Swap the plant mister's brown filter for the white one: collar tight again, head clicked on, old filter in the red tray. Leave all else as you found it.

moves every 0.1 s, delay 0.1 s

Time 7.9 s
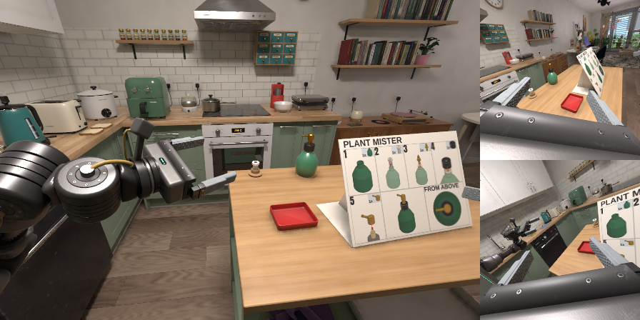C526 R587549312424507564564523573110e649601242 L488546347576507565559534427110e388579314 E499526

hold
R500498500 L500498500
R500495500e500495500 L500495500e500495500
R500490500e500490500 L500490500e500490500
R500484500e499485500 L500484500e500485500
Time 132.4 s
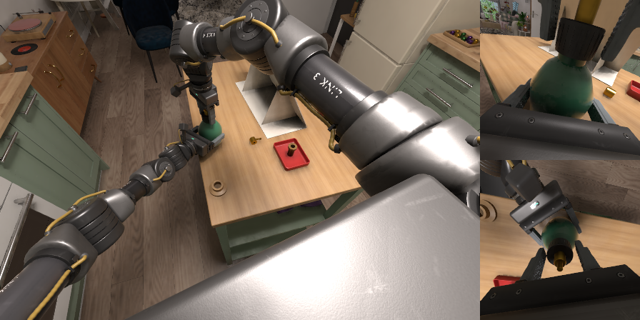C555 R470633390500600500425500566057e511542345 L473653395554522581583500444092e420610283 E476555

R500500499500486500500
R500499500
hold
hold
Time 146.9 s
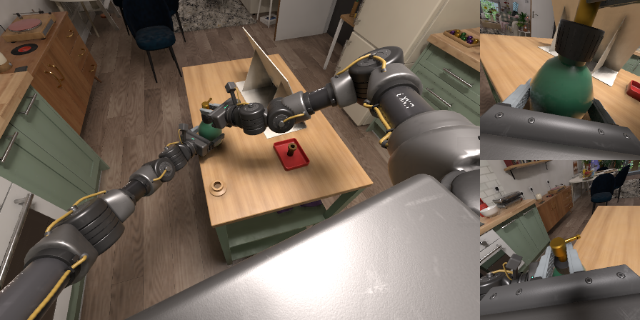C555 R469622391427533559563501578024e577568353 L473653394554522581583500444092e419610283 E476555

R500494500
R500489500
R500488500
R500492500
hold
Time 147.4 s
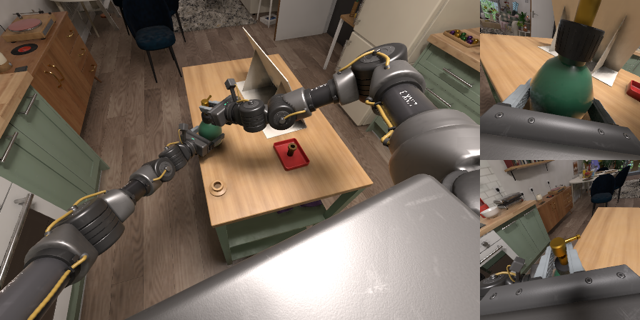C555 R469619391427533560563501578024e578566353 L473653395554522581583500444092e419610283 E476555

hold
hold
R500504500
R500509500
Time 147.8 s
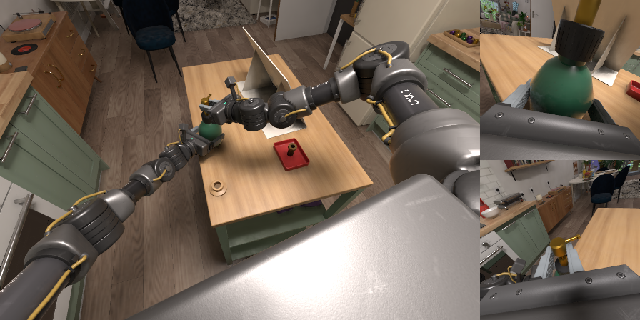C555 R469619391427533560563501578024e578566353 L473653395554522581583500444092e419610283 E476555

R500513500e496506500
R500513500
R500510500
R500507499
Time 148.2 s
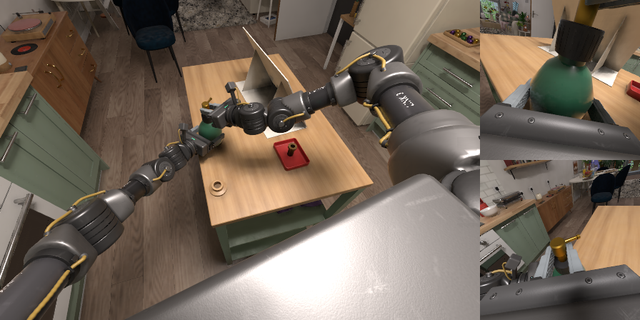C555 R469623392426532560563501578024e576568353 L473653395554522581583500444092e419610283 E476555

R500508499
hold
hold
R500503500
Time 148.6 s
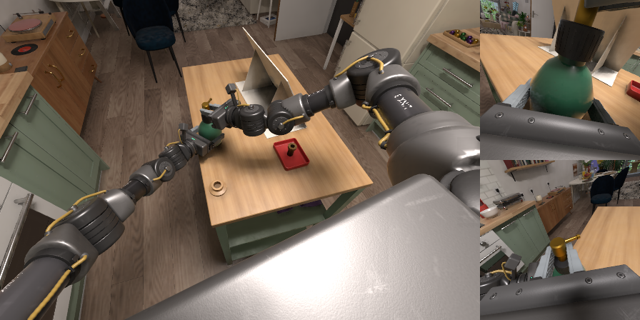C555 R469623392426531560563500577024e576569353 L473653395554522581583500444092e419610283 E476555

R500499500
hold
R500498499
hold
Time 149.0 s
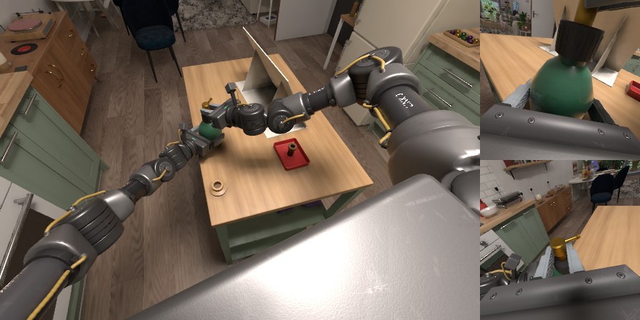C555 R469623391427532560563500577024e576568353 L473653395554522581583500445092e419610283 E476555

hold
R500499499500500500532 L500500500500500500518
R500500499
R500501499
hold
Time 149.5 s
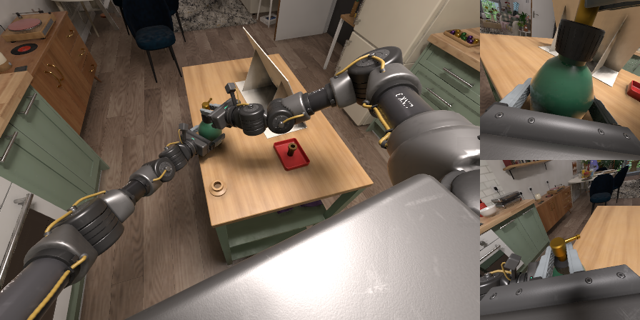C555 R469623391427532560564500577032e576569353 L473653395554522581583500445110e419610283 E476555

hold
R500500500
hold
hold
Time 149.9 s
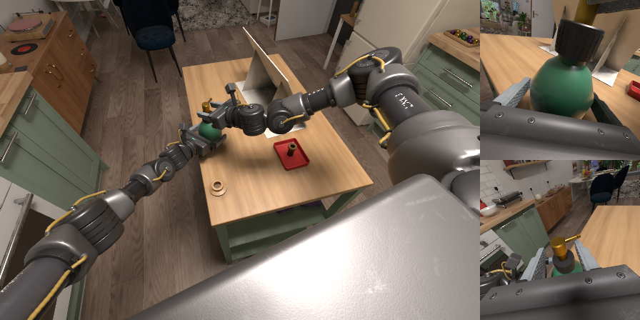C555 R469623391427533560563500577056e576569353 L473653395554522581583500445110e419610283 E476555

hold
R511498491 L492497488
R523497482 L484493476
R534496473 L475490464
R536494469e537499488 L475486460
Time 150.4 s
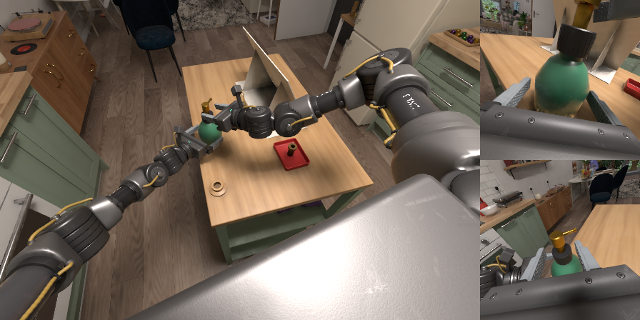C555 R476622385427533560564500577056e585569350 L468651386554522581583500445110e406612276 E476555

R534496472e533498488 L475481460
R528497478 L477475464
R518499487 L482474473
R509499493 L487478482
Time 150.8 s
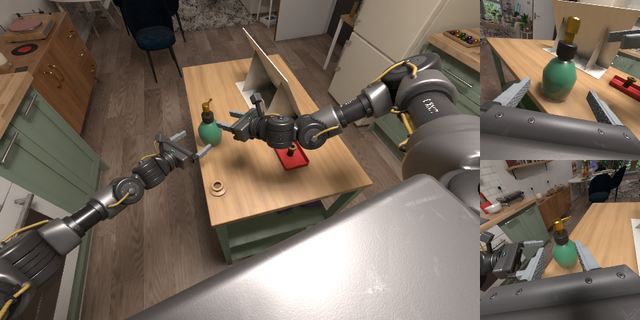C555 R488621376427533560564500577056e596569346 L458643372554522581583500445110e387612264 E476555

R503499497 L492484490
R501500499 L495490494
hold
hold
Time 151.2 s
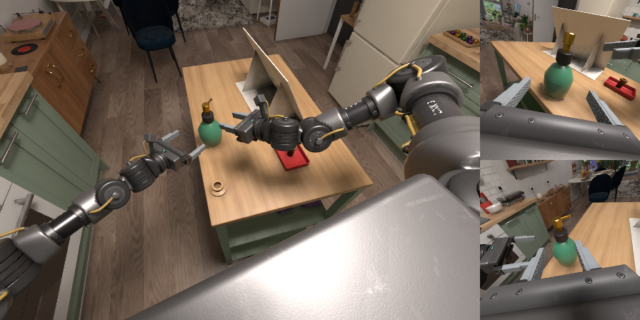C555 R489621375427533560563500577056e597569345 L456638369554522581583500445110e383610262 E476555

hold
hold
hold
hold
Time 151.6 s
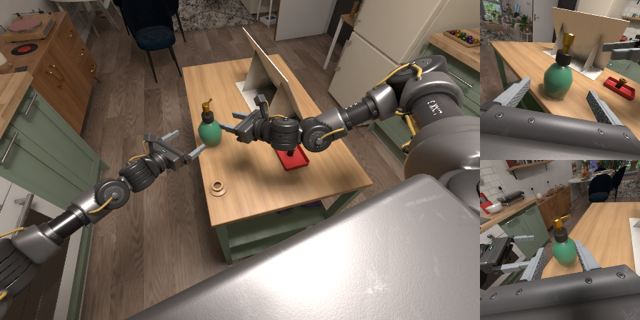C555 R489621375427533560563500577056e597569345 L456638369554522581583500445110e383610262 E476555

hold
hold
hold
hold
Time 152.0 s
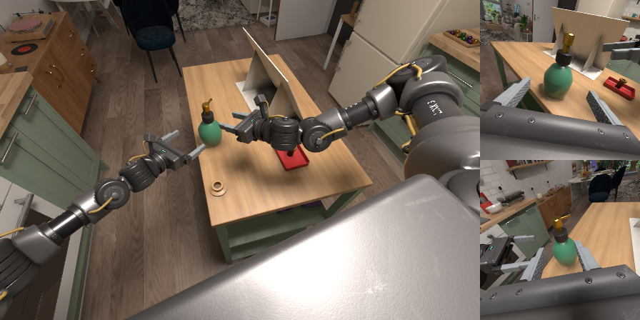C555 R489621375427533560563500577056e597569345 L456638369554522581583500445110e383610262 E476555

done
